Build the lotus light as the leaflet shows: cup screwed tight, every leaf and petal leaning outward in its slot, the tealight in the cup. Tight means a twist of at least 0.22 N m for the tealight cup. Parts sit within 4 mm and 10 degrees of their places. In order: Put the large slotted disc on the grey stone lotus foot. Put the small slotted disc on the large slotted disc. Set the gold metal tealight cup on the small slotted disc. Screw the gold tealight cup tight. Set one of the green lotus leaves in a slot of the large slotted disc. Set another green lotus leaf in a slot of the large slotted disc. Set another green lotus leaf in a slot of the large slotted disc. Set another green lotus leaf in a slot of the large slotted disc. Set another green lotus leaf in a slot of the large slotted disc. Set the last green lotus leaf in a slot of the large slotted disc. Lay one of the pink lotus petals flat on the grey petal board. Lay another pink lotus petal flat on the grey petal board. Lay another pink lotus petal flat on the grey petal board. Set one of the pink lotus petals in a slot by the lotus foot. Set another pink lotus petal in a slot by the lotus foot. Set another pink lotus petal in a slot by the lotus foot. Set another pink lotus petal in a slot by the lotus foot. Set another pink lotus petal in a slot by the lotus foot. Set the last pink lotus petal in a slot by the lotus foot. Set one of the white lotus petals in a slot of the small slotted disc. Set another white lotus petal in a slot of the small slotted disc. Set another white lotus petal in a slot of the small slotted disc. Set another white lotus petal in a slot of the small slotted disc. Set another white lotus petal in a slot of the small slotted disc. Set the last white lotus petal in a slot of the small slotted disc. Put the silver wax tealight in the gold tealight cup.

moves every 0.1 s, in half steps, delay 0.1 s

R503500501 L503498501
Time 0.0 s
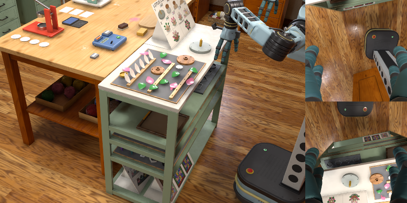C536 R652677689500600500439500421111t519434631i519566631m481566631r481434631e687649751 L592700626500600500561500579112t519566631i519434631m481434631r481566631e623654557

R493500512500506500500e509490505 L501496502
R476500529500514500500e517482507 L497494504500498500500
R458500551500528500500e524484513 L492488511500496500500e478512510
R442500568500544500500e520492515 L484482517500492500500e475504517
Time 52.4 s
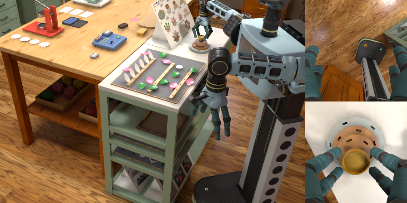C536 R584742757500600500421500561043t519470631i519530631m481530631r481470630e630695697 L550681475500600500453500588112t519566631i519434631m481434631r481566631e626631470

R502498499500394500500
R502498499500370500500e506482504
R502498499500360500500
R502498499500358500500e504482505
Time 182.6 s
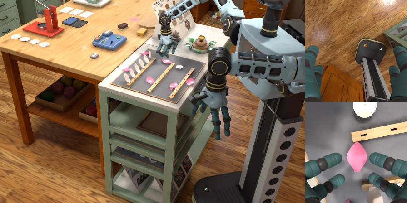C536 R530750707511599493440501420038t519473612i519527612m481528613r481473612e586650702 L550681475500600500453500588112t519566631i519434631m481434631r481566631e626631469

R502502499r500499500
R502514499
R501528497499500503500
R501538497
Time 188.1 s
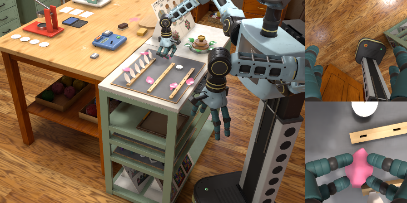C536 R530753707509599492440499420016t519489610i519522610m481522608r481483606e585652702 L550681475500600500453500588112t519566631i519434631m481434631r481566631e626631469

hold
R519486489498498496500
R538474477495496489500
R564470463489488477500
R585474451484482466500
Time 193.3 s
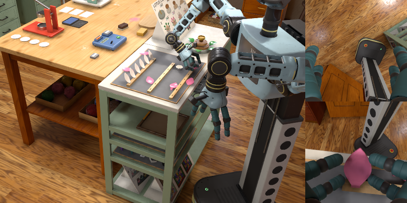C536 R571754682568567470465493406033t519475609i519525610m481525610r481475610e582659703 L550681475500600500453500588112t519566631i519434631m481434631r481566631e626631469

Rt500499501i500501501m500501501r500499501
Ri500501501
Rt500499501r500499501
hold
Rt500498501i500502501m500501501r500498501
hold
Rt500499501m500501501
Rt500499501i500501501
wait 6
R484482508
R466464512498498501500
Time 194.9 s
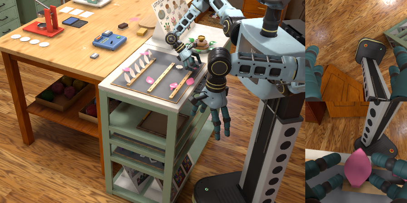C536 R570754682568567470465493406039t519472612i519528612m481527612r481473611e582659703 L550681475500600500453500588112t519566631i519434631m481434631r481566631e626631469

R449456504491490509500
R445462487482476518500t500494505i500507506m500508506r500492506
R450474469470460530500t500491507i500509507m500509507r500490507
R460484457461446539500e511502504
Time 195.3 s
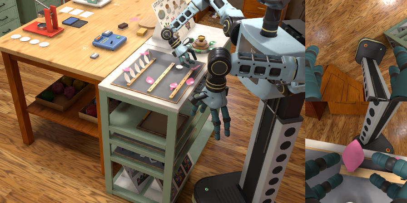C536 R562747682566570472476484404048t519468616i519532616m481532616r481468616e582658703 L550681475500600500453500588112t519566631i519434631m481434631r481566631e626631469

R468490456455438546500
R473492457454432547500
R475494461456428548500r500499501
R476494463458426547500
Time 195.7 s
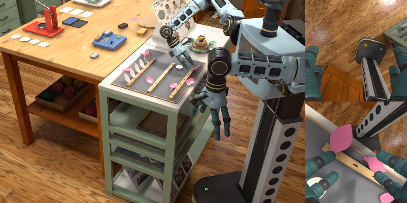C536 R556746675557579476519459410057t519463619i519536619m481536618r481464618e584657704 L550681475500600500453500588112t519566631i519434631m481434631r481566631e626631469

R476496463462424545500
R476494465463422542500
R479494466465420543500
R479494466469418541500
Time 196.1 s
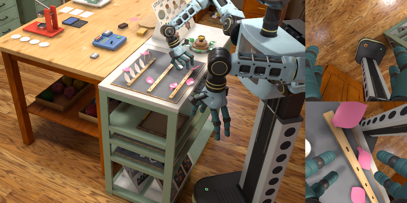C536 R551746669545587481563453438057t519463619i519537619m481536618r481463619e586656704 L550681475500600500453500588112t519566631i519434631m481434631r481566631e626631469

R479496466471416541500
R479496466474416539500
R479496466476414538500
R479494466480412536500
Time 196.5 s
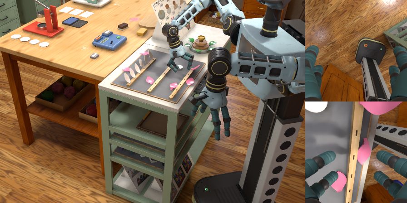C536 R547746664533593486592465482057t519463619i519537619m481536618r481463619e587655704 L550681475500600500453500588112t519566631i519434631m481434631r481566631e626631469

R479496466483410535500
R478496464485410534500
R478496464489410532500
R476496463493410532500
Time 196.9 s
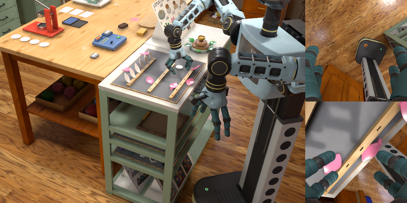C536 R543745658520598492593483533057t519463619i519537619m481536618r481463619e586656704 L550681475500600500453500588112t519566631i519434631m481434631r481566631e626631469

R476496463496412529500
R475496461498416528500
R476496463500424524500
R476496463501432521500
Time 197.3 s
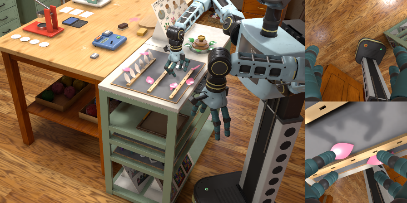C536 R539745653508600497568497573057t519463619i519537619m481536618r481463619e584661704 L550681475500600500453500588112t519566631i519434631m481434631r481566631e626631469

R476500465503444516500
R477508467503458512500
R483520475502474508500
R490530485
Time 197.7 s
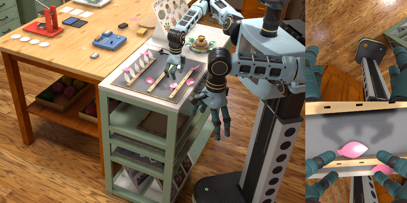C536 R535746647501600500546499589057t519463619i519537619m481536618r481463619e580669704 L550681475500600500453500588112t519566631i519434631m481434631r481566631e626631469

R497526495
hold
hold
hold
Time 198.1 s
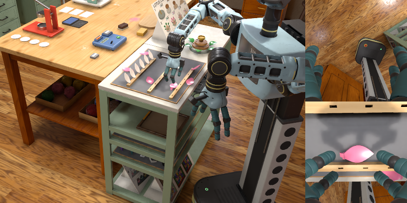C536 R534749647500600500545500589057t519463619i519537619m481536618r481463619e579671704 L550681475500600500453500588112t519566631i519434631m481434631r481566631e626631469

hold
R502514499t500499501i500501501m500501501
R502528499
R502538499
R503540501
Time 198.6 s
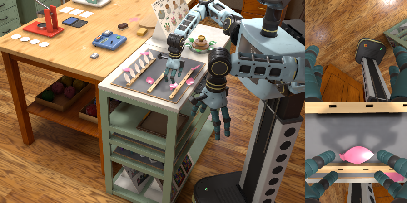C536 R534752646500600500545500589058t519462620i519537619m481537619r481463619e579674704 L550681475500600500453500588112t519566631i519434631m481434631r481566631e626631469

R503538501
R502532499
R502528499
R501522502
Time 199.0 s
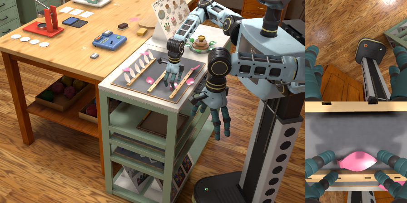C536 R534758646500600500545500589059t519462620i519538620m481537619r481463619e578677703 L550681475500600500453500588112t519566631i519434631m481434631r481566631e626631469

R497514504
R494506505
R489502505
R489500505
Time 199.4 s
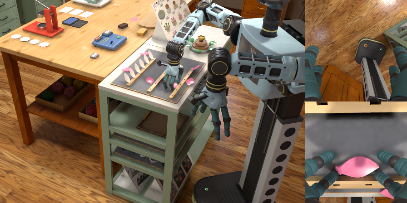C536 R533760647500600500545500589059t519462620i519538620m481537619r481463619e578678703 L550681475500600500453500588112t519566631i519434631m481434631r481566631e626631469

R491498504
R497498504
hold
hold
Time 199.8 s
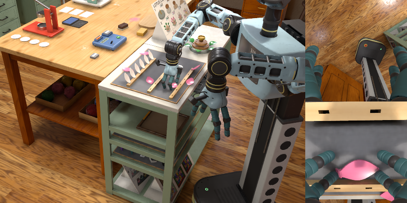C536 R532760647500600500545500589059t519462620i519538620m481537619r481463619e577679703 L550681475500600500453500588112t519566631i519434631m481434631r481566631e626631469

hold
R509500500501496502500
R515500499501494502500t500502498i500498499m500498499r500501499
R517502499t500503499i500495499m500495499r500505499
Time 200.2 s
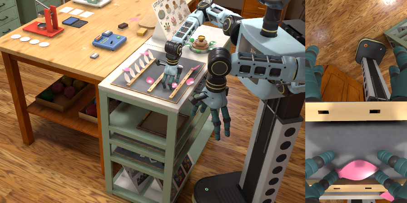C536 R532760648500600500544500590059t519462620i519538620m481537619r481463619e578678703 L550681475500600500453500588112t519566631i519434631m481434631r481566631e626631469

R517504499500494500500t500506499i500491498m500491498r500509498
R511508499t500507499i500488497m500488497r500512497
R507510501t500505495i500495494m500495494r500505494
R503510501t500504494i500498494m500498494r500496499
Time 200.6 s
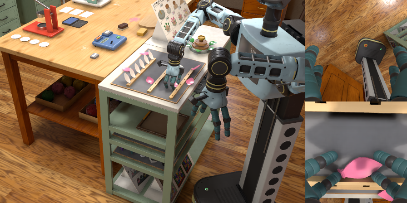C536 R534761647499600500541500591043t519469618i519529617m481529617r481471617e578677703 L550681475500600500453500588112t519566631i519434631m481434631r481566631e626631469

R503510501i500499495m500505500r500495501
R503508501t500503496i500498496
R503508501t500500501i500499500m500498499r500503499
Rt500502500i500496500m500493497r500506498
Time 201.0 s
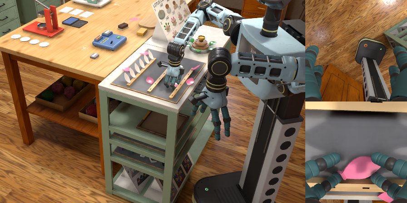C536 R534762647499600500541500591038t519473612i519527612m481531615r481470615e578678703 L550681475500600500453500588112t519566631i519434631m481434631r481566631e626631469

Rt500501501
Rt500503498i500496498m500493497r500507497
Ri500496498m500493497
Rt500502498i500495498m500492497r500508497
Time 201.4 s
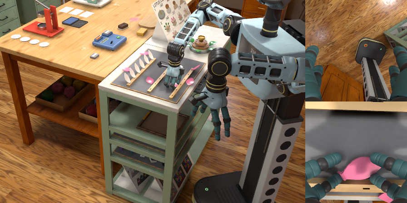C536 R534762647500600500541500591035t519474612i519526612m481529613r481471613e578678703 L550681475500600500453500588112t519566631i519434631m481434631r481566631e626631469

Rt500502499i500494498r500509497
Rm500491496r500510496
Rt500502499i500493497m500490496
Rr500511496
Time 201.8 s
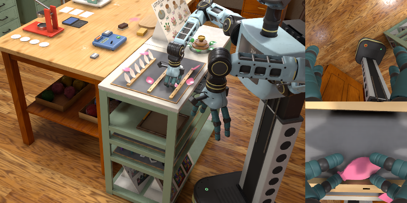C536 R534762647500600500541500591032t519476611i519525612m481528613r481471613e578678703 L550681475500600500453500588112t519566631i519434631m481434631r481566631e626631469

Rt500501500
hold
hold
hold
hold
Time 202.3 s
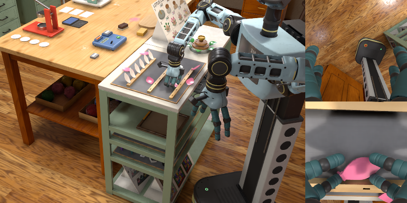C536 R534762647500600500541500591031t519478610i519525611m481528613r481471613e578678703 L550681475500600500453500588112t519566631i519434631m481434631r481566631e626631469

hold
hold
hold
hold
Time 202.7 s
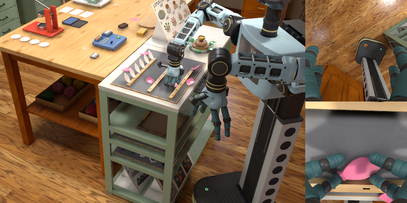C536 R534762647499600500541500591031t519478610i519525611m481528613r481471613e578678703 L550681475500600500453500588112t519566631i519434631m481434631r481566631e626631469

hold
hold
hold
hold
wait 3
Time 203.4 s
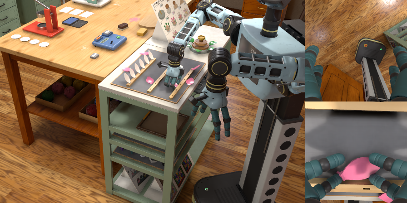C536 R534762647499600500541500591030t519478610i519525611m481528613r481471613e578678703 L550681475500600500453500588112t519566631i519434631m481434631r481566631e626631469

hold
hold
hold
hold
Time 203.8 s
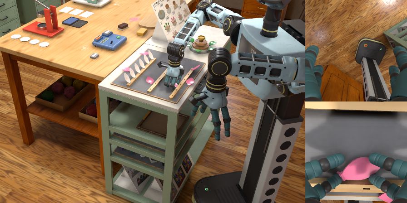C536 R534762647500600500541500591030t519478610i519525611m481528613r481471613e578678703 L550681475500600500453500588112t519566631i519434631m481434631r481566631e626631469

hold
hold
hold
hold
hold
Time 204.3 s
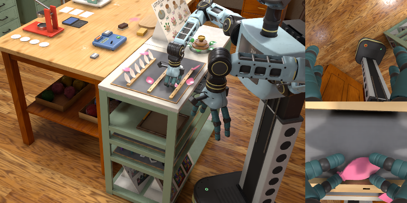C536 R534762647500600500541500591030t519478610i519525611m481528613r481471613e578678703 L550681475500600500453500588112t519566631i519434631m481434631r481566631e626631469

hold
hold
hold
hold
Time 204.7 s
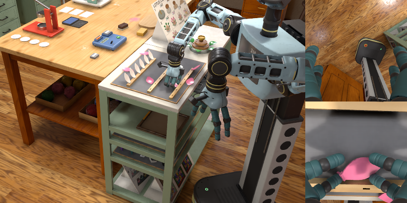C536 R534762647500600500541500591030t519478610i519525611m481528613r481471613e578678703 L550681475500600500453500588112t519566631i519434631m481434631r481566631e626631469

hold
hold
hold
hold
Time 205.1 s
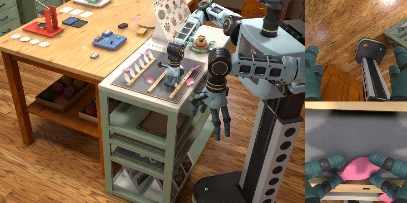C536 R534762647500600500541500591030t519478610i519525611m481528613r481471613e578678703 L550681475500600500453500588112t519566631i519434631m481434631r481566631e626631469

hold
hold
hold
hold
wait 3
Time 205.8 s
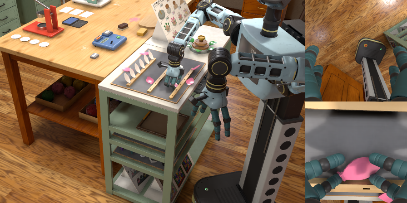C536 R534762647500600500541500591030t519478610i519525611m481528613r481471613e578678703 L550681475500600500453500588112t519566631i519434631m481434631r481566631e626631469

hold
hold
hold
hold
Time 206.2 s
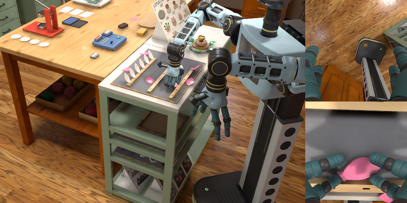C536 R534762647500600500541500591030t519478610i519525611m481528613r481471613e578678703 L550681475500600500453500588112t519566631i519434631m481434631r481566631e626631469

hold
hold
R501502502
R501500502
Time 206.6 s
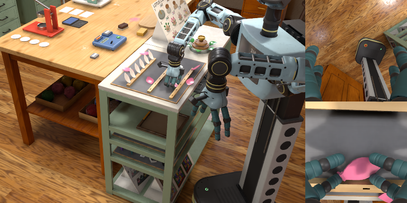C536 R534762647500600500541500591030t519478610i519525611m481528613r481471613e578678703 L550681475500600500453500588112t519566631i519434631m481434631r481566631e626631469

R501494502
R501486502
R501478502
R503472501
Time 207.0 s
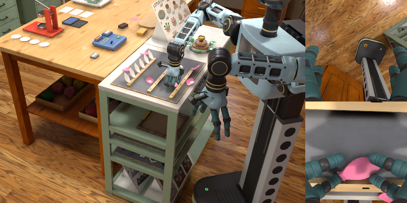C536 R534761647499600500541500591030t519478610i519524611m481528613r481470614e578677703 L550681475500600500453500588112t519566631i519434631m481434631r481566631e626631469

R503466501
R503466501
R503474501
hold
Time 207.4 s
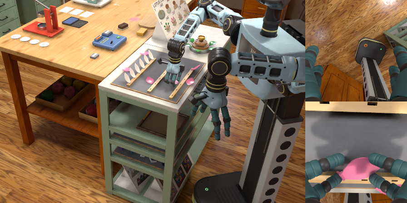C536 R534756648499600500541500591030t519478610i519524611m481527613r481470614e579674704 L550681475500600500453500588112t519566631i519434631m481434631r481566631e626631469

hold
R502498499
hold
hold
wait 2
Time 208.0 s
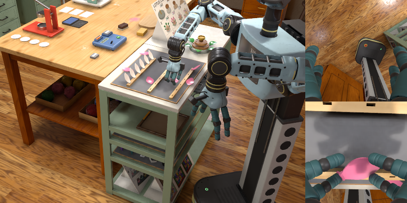C536 R534755647499600500541500591030t519478610i519524611m481527613r481470614e579673704 L550681475500600500453500588112t519566631i519434631m481434631r481566631e626631469

hold
hold
hold
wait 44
R486504509
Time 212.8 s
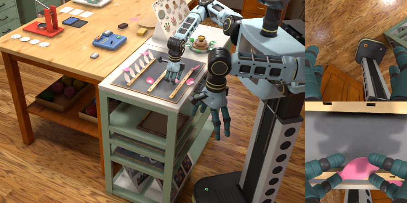C536 R534755647499600500541500591029t519478610i519523611m481527613r481470614e579673704 L550681475500600500453500588112t519566631i519434631m481434631r481566631e626631469

R472510516
R467520518
R474526515
R486530509
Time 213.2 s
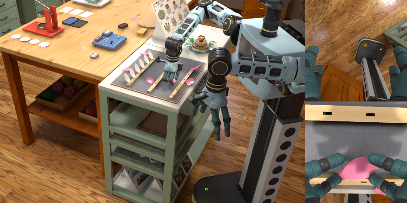C536 R530757650500600500541500591029t519478610i519523611m481527613r481470614e578676703 L550681475500600500453500588112t519566631i519434631m481434631r481566631e626631469

R495528504r500511495
Rt500499500i500497499m500494497r500509496
Rt500497501i500501500m500497498r500506497
Rt500496500i500503500m500500498r500503497
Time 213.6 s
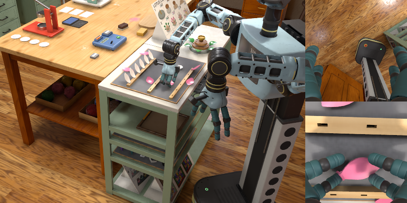C536 R529761650500600500541500591030t519477610i519523611m481527613r481470614e577679703 L550681475500600500453500588112t519566631i519434631m481434631r481566631e626631469

Ri500503500
Rt500498500i500503500r500503497
Rt500498502i500504502m500499500r500502499
Rm500499499
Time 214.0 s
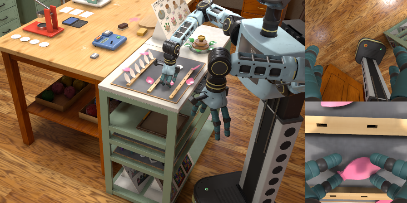C536 R529761650499600500541500591036t519474611i519526611m481528613r481471613e577679703 L550681475500600500453500588112t519566631i519434631m481434631r481566631e626631469

Rt500496504i500507505m500502502r500498502
Rt500496503i500507505m500503502
R501496502t500493505i500508505m500507505r500493505
R501494502i500505503
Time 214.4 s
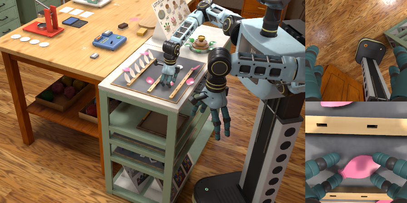C536 R529761650499600500541500591046t519469615i519532615m481530614r481470614e577679703 L550681475500600500453500588112t519566631i519434631m481434631r481566631e626631469

R500492500t500494505i500505504m500507505r500493505
R502490499t500496503
R502490499
R503490501
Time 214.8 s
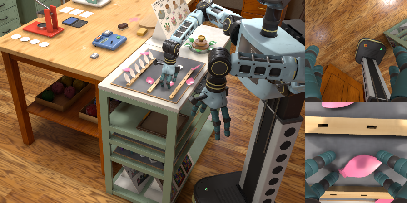C536 R529760650499600500541500591058t519463620i519537619m481538619r481463619e578678703 L550681475500600500453500588112t519566631i519434631m481434631r481566631e626631469

R503490501
R503484501
R502478499
R502468499
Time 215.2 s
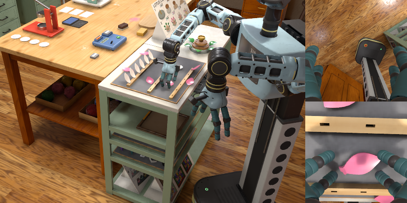C536 R529758650499600500541500591059t519462620i519538620m481538620r481462620e578677703 L550681475500600500453500588112t519566631i519434631m481434631r481566631e626631469

R503460501
R503456501
R503460501
R503472501
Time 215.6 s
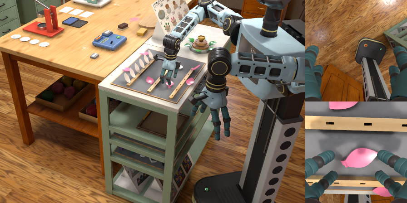C536 R529752650499600501541500591059t519462620i519538620m481538620r481462620e579673704 L550681475500600500453500588112t519566631i519434631m481434631r481566631e626631469

hold
hold
hold
hold
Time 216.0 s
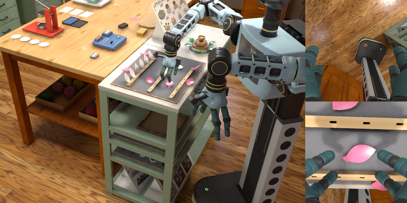C536 R529750650499600500541500591059t519462620i519538620m481538620r481462620e579672704 L550681475500600500453500588112t519566631i519434631m481434631r481566631e626631469

R501498502500518500500t500508494i500492494m500492494r500508494
R503496501498536501500
R503494501498558501500t500507494i500493494m500492494r500508494
R503494501498574501500t500501500i500499500m500499500r500501500
R503494501500588500500t500503499i500495499m500495499r500505499
